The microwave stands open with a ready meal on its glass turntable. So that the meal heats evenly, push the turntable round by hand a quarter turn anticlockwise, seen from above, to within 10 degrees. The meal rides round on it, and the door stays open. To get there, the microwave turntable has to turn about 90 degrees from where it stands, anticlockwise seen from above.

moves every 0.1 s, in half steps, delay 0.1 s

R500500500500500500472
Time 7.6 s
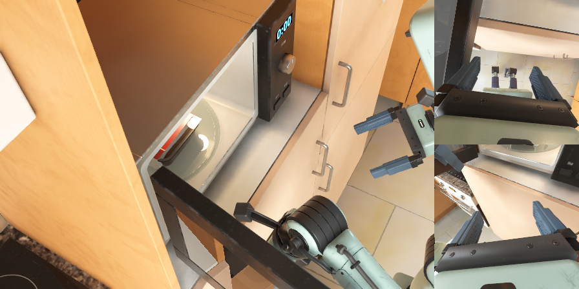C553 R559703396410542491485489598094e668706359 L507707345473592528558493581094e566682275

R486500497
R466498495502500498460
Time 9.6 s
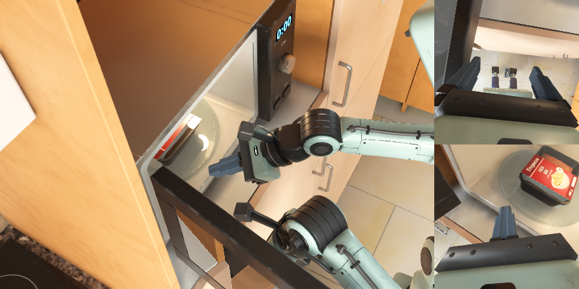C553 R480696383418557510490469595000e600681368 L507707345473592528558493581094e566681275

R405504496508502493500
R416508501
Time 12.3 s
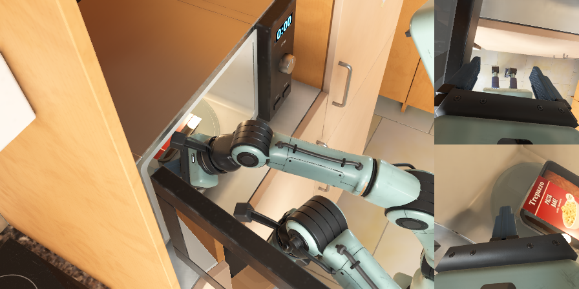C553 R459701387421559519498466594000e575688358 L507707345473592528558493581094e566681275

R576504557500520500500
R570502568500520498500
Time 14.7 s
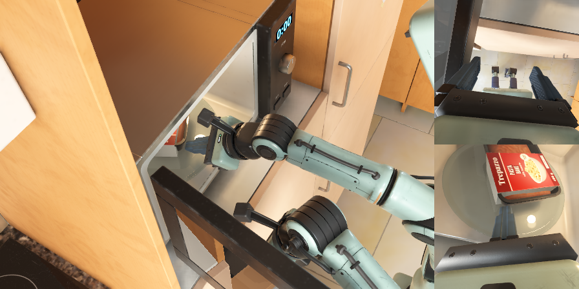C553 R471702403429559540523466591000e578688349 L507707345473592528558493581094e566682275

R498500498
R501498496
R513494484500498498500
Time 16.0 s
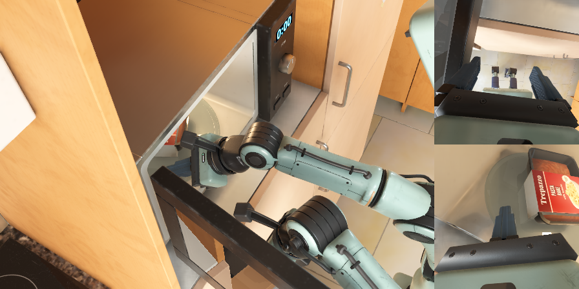C553 R460703388422559521499465594000e573689352 L507707345473592528558493581094e566682275

R496508497
hold
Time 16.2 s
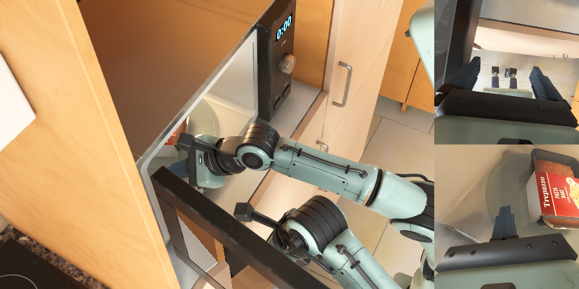C553 R459704388422559520498465594000e573689352 L507707345473592528558493581094e566682275

R498506500
hold
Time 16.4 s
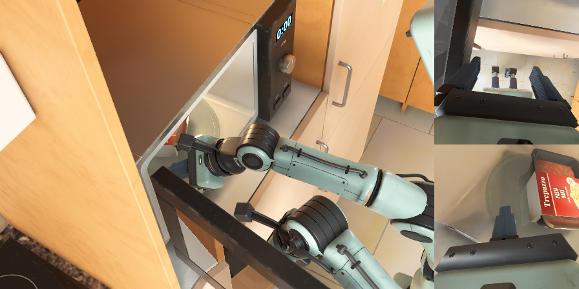C553 R459704388422559520498465594000e573689352 L507707345473592528558493581094e566682275

hold
R509508504
R518510510498502500500
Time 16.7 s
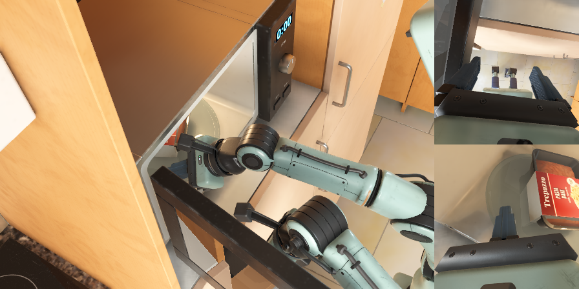C553 R459704388421558520498465594000e573689352 L507707345473592528558493581094e566682275

R534512523498506498500
R548510535498512498500
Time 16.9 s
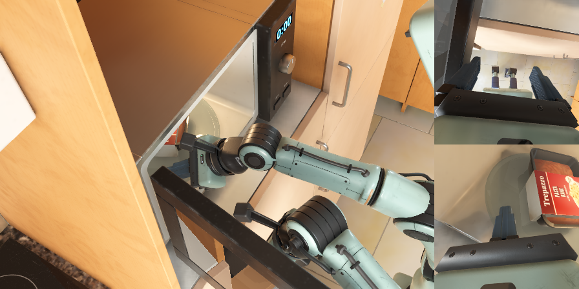C553 R461704389421558520499466594000e576688352 L507707345473592528558493581094e566682275

R555510548498516498500
R555510558498518498500
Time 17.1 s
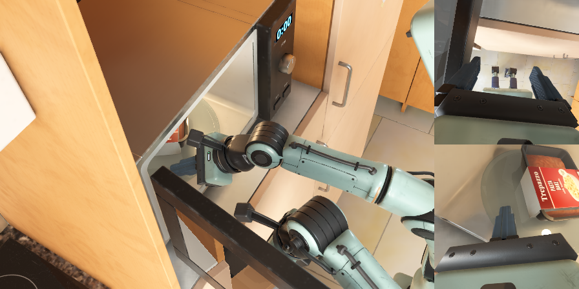C553 R464704391422558522501466594000e577687352 L507707345473592528558493581094e566682275

R553510568498518498500
R545510577500518498500
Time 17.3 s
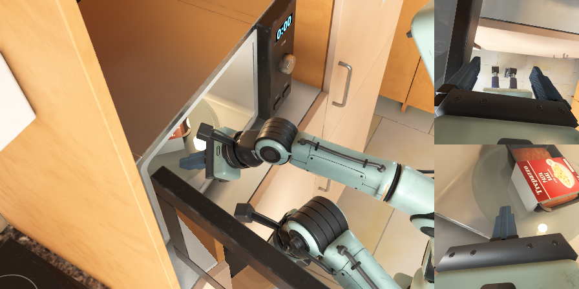C553 R469704395423558525506466594000e581686352 L507707345473592528558493581094e566682275

R538510583500518498500
R529512586500520498500
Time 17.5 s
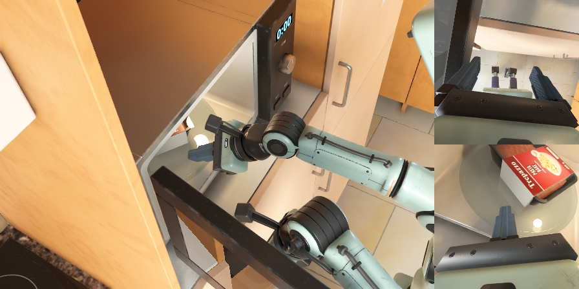C553 R473704400424558529510466594000e583685352 L507707345473592528558493581094e566682275

R521512586500520498500e492502521
R512512582500518498500e483504523
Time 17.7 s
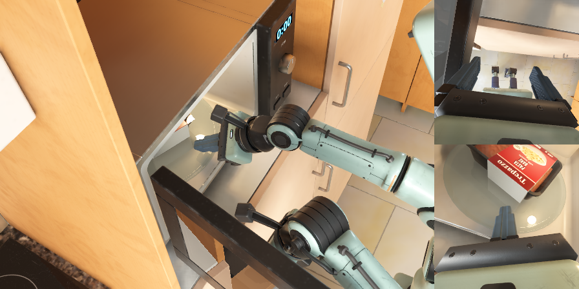C553 R476704408426559533515466593000e584685354 L507707345473592528558493581094e566682275

R504512570500514498500e481504523
R497512553500510498500
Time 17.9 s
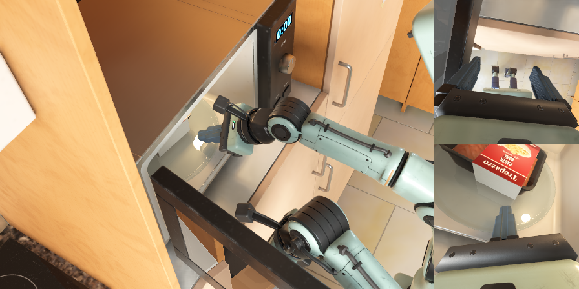C553 R477704414428559537519466592000e582685356 L507707345473592528558493581094e566682275

R495510532
R494510517
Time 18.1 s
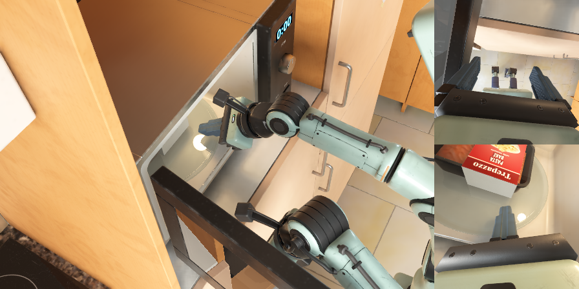C553 R477704417428559538521466592000e582685356 L507707345473592528558493581094e566682275

hold
hold
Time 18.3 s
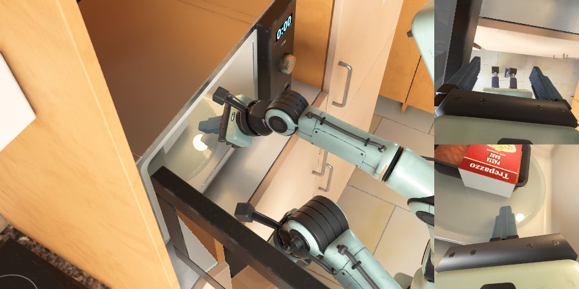C553 R477704418429559539521466591000e581686357 L507707345473592528558493581094e566682275

hold
R496496501
R498484500
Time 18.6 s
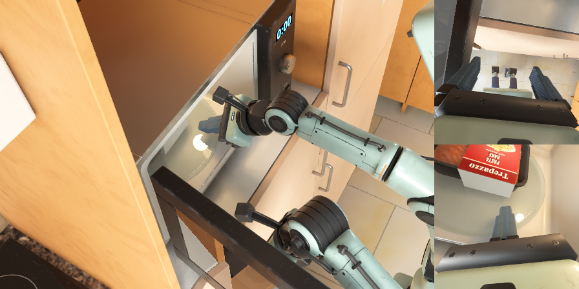C553 R477704418429559539521466591000e581686357 L507707345473592528558493581094e566682275

R508478493
R523478486500502500533
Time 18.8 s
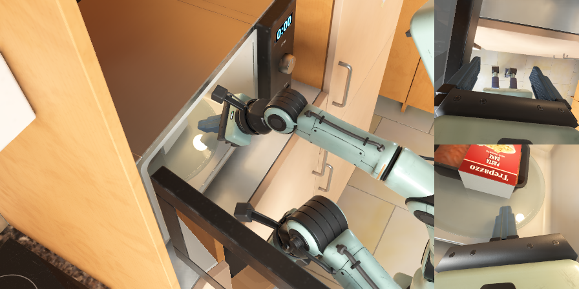C553 R477703418429559538521466592000e581686357 L507707345473592528558493581094e566682275

R548484475
R567490465500500500540
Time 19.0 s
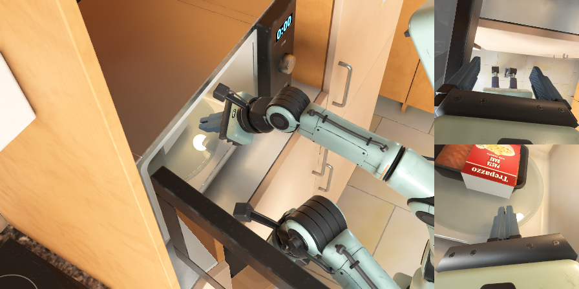C553 R479701417429559539521466591018e582685356 L507707345473592528558493581094e566682275

R587490455500494500533
R602488450500486500540
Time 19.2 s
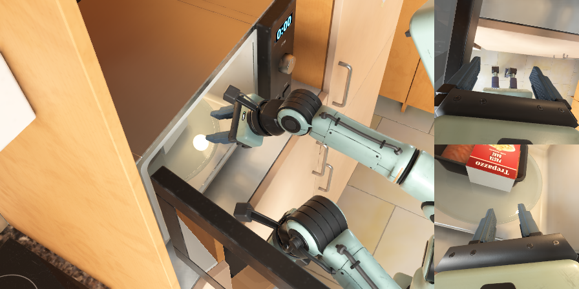C553 R484700414429559539521466591057e586684354 L507707345473592528558493581094e566682275

R615482448498478500528
R620478452498474500500
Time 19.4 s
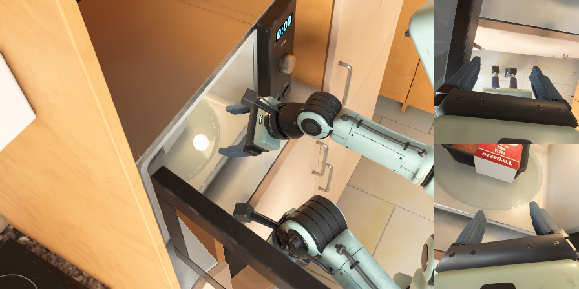C553 R495699408427559535516466592094e600682350 L507707345473592528558493581094e566682275

R619478457498472500500
R612478462500472500500
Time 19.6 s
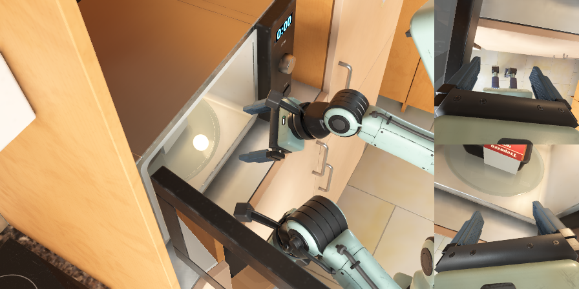C553 R502697405425559530511466593094e606681350 L507707345473592528558493581094e566682275

R594482471500476498500
R572486478500480498500
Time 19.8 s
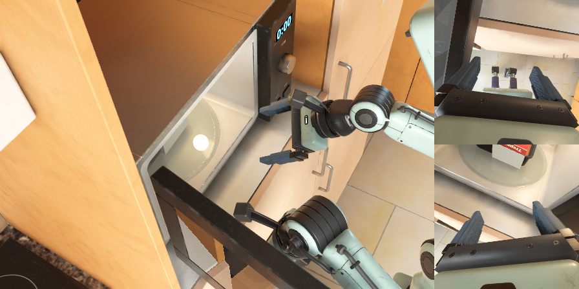C553 R511696402423558524504466594094e616682350 L507707345473592528558493581094e566682275

R543492489
hold
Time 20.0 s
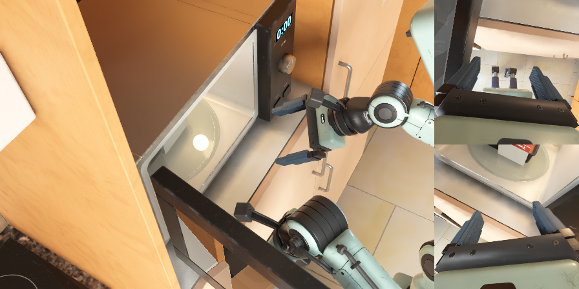C553 R517695401422559520499466594094e622682350 L507707345473592528558493581094e566682275

hold
hold
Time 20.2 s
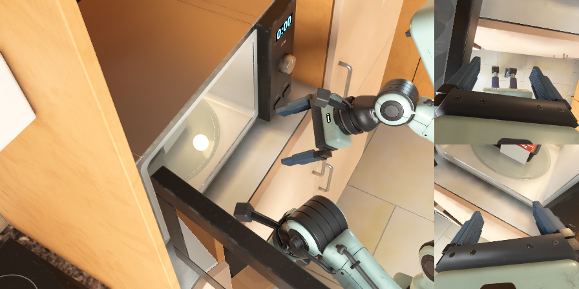C553 R518694400422559519497466594094e624683350 L507707345473592528558493581094e566682275

hold
R500498500
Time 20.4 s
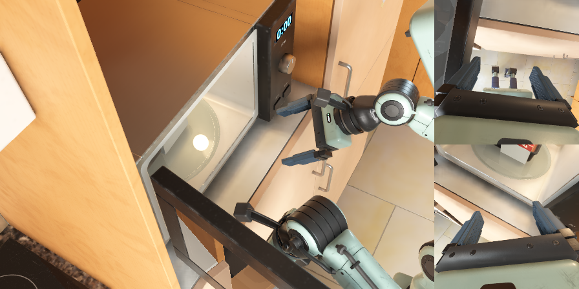C553 R518694400422559519497466594094e624683350 L507707345473592528558493581094e566682275

hold
hold
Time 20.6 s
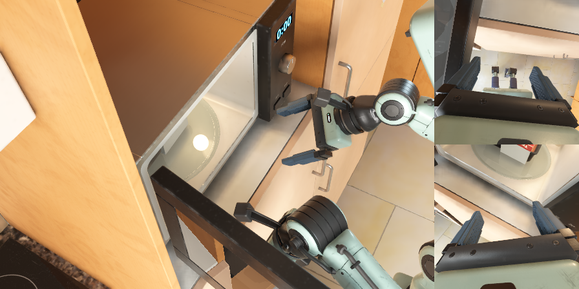C553 R518694400422559519497466594094e624683350 L507707345473592528558493581094e566682275

hold
hold
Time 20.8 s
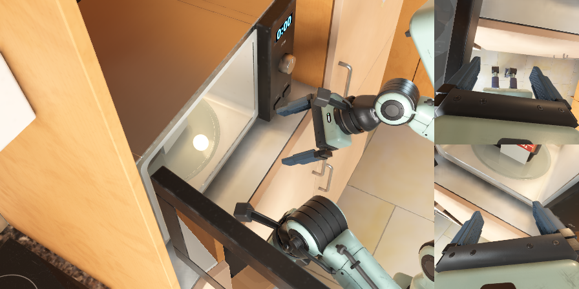C553 R518694400422559519497466594094e624683350 L507707345473592528558493581094e566682275

hold
hold
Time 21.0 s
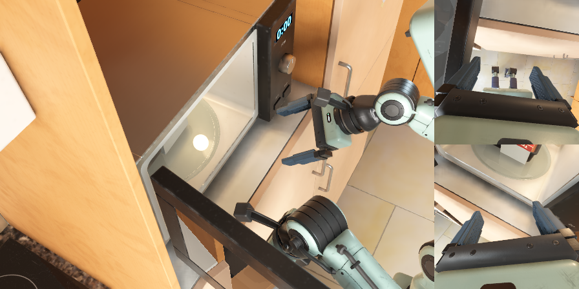C553 R518694400422559519497466594094e624683350 L507707345473592528558493581094e566682275

done
